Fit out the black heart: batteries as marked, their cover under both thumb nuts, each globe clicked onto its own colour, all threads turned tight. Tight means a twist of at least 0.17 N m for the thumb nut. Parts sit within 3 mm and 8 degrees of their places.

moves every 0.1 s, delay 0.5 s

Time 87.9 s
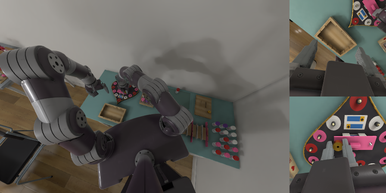C563 R451710369500600500401500511024e484602334 L416659337500600500595500530094e431547295 E483563

R501501499500558500500
R501501499500557499500
R501501499500558499500
R501501499500559499500
R501501499500557500500
R501500499500545500500
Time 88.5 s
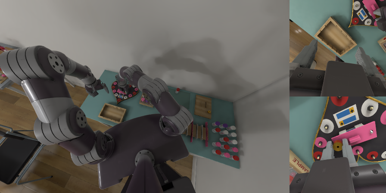C563 R450710369500600500419500559024e484602334 L416659337500600500595500530094e431547296 E483563

R501500499500530500500
R501499499500499500500
hold
hold
hold
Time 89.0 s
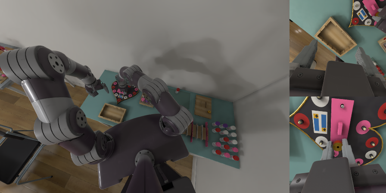C563 R451710369500600500512500599023e484602334 L416659337500600500595500530094e431547296 E483563

hold
R500500500500507500500
R500502500500515500500
R501502499500519500500
R502502498500517500500
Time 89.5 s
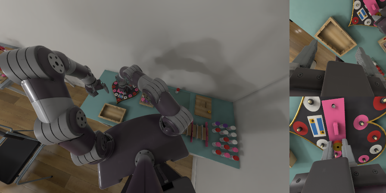C563 R451710369500600500526500597022e484602334 L416659337500600500595500530094e431547295 E483563

R502502499500511500500
R502502499
hold
R502502499500502500500
hold
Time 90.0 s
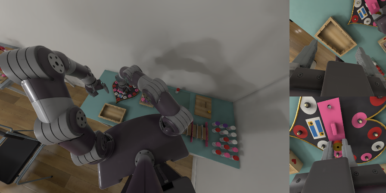C563 R450710369500600500543500590022e483603334 L416659337500600500595500530094e431547296 E483563

hold
R501499500500500500500
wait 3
R501499499500500500510
R501499499500500500506
hold
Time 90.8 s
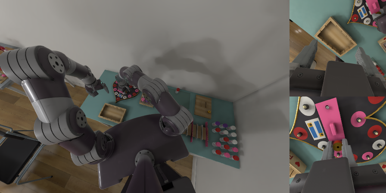C563 R450710369500600500549500587022e484602334 L416659337500600500595500530094e431547296 E483563

hold
hold
R501492499500501500500
R502483498
R508473497
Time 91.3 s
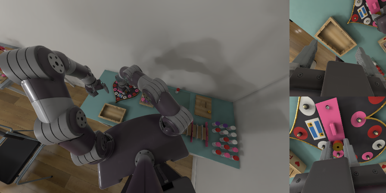C563 R450710369500600500548500587028e484602334 L416659337500600500595500530094e431547295 E483563

R516469495500499500510
R532473492500497500500
R550481487500496500500
R562489484499496500500
R567495483499495499500
R569499483499494499500
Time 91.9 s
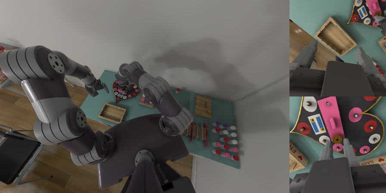C563 R452702368500600500549500587028e485596333 L416659336500600500595500530094e431547295 E483563

R569500482500494499500
R568499482500495499500
R568499482500495499500
R569500482499495499500
R569500482500495499500
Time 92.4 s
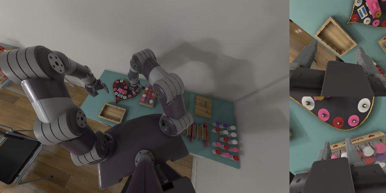C563 R481695362499600500542500591038e498578333 L416659337500600500595500530094e430547296 E483563

R568500482500495499500
R567499482500494499500
R567499482500494499500
R568500482500495500500e554500488 Le499500501
R568500482500495500500
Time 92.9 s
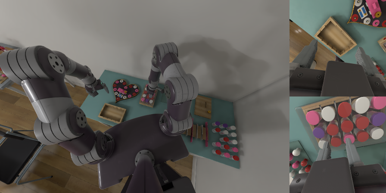C563 R517695353499600500533500594038e520571335 L416659337500600500595500530094e430547296 E483563

R568499482500495499500
R568500480500495499500
R567500482500494499500
R569500482500494499500
R569500482499495499500
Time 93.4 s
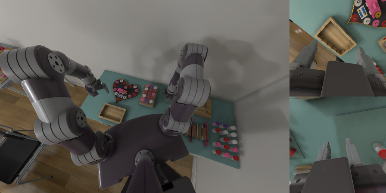C563 R552695345499600500524500597038e547569332 L416659337500600500595500530094e430547296 E483563

R568500482500495498500
R568499482500495498500
R567499482500495499500
R568500482499494499500
R567502482499494498500
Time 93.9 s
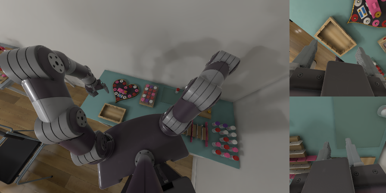C563 R588695336498600501514500599038e573571321 L416659337500600500595500530094e430547296 E483563

R567504482500495498500
R558512484500495499500
R544521487500496499500
R527524492500497499500
R510522496
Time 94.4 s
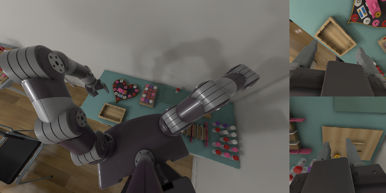C563 R624696328499600500504500600038e591578310 L416659337500600500595500530094e430547296 E483563

R502515498
hold
hold
hold
hold
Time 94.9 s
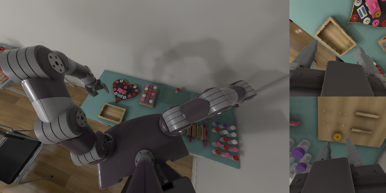C563 R647705322498600500497500600038e603595304 L416658337500600500595500530094e429547296 E483563

hold
R499499500
R498499500
hold
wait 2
R499509499
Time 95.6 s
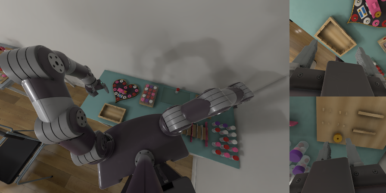C563 R647707322499600500497500600038e604599304 L416659337500600500595500530094e429547296 E483563

R499519499
R499522499
R500519499500500499500
R499511499
hold
hold
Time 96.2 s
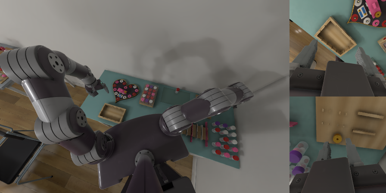C563 R647709322499600500497500600038e604600305 L416659337500600500595500530094e430547296 E483563

hold
R500499499500500500462
hold
hold
hold
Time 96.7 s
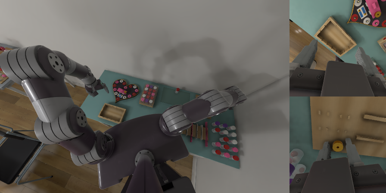C563 R647717322500600500497500600038e605607305 L416659337500600500595500530094e429547296 E483563

hold
hold
R499488500
R498476500
R495464501500497500500
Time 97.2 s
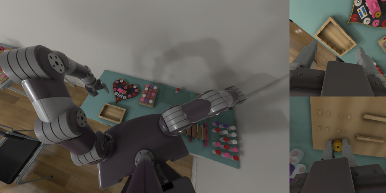C563 R647717322500600500497500600022e605607305 L416659337500600500595500530094e429547296 E483563

R487457502500493500500
R470460507500489501500
R453469512500486501500
R441482515500484501500
R435492517500483501500
R433497517500483501500
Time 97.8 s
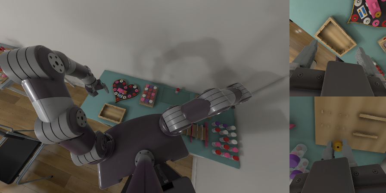C563 R646709322500600500495500600022e603598305 L416659337500600500595500530094e429547296 E483563

R433499517500483501500
R433499517500483501500
R432499517500482501500
R433499516501482501500
R432499516501483501500
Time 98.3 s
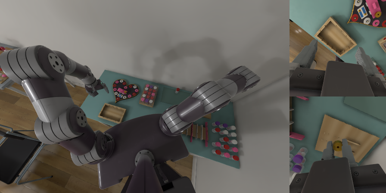C563 R622695329501600500470500595022e591578310 L416659337500600500595500530094e430547296 E483563

R433499517500483501500
R433499517500483501500
R433500516500483502500
R433500517500483502500
R433499517500483501500
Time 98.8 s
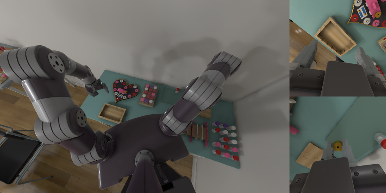C563 R587695338501600500442501581022e572571322 L416659337500600500595500530094e430547296 E483563

R433499518501482501500
R433499518501482501500
R433499517500483501500
R433499518500483501500
R433500518500483502500
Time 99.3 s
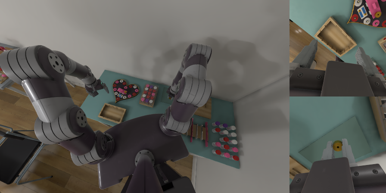C563 R552695347500600499420501560022e548570333 L416659337500600500595500530094e430547296 E483563

R433500518500483502500
R433500517500483501500
R433499517500483501500
R434499518501483501500
R438499516501484502500
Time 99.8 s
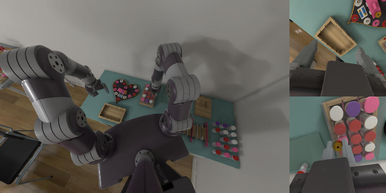C563 R516695357501600500405501531022e521572335 L416659337500600500595500530094e430547296 E483563

R446500514500486502500
R460500511500489501500
R473499507500493501500
R487499503501496501500
hold
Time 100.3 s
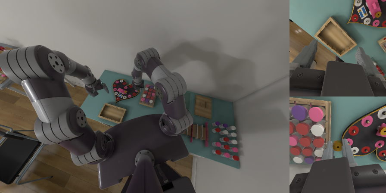C563 R481695366501600500400501501022e500579335 L416659337500600500595500530094e431547296 E483563

hold
hold
hold
hold
hold
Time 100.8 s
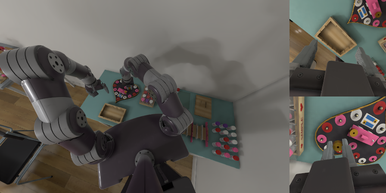C563 R462695371500600500401500483022e491586334 L416659336500600500595500530094e431547295 E483563

R502499500
hold
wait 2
B501504505
B504513517
B508523530
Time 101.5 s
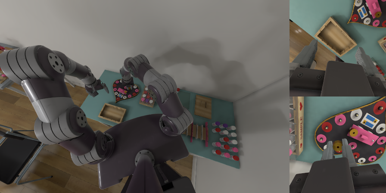C563 R462695372500600500401500483022e491586335 L416659337500600500595500530094e431547296 E483563

B509526533
B506519523
hold
hold
hold
hold
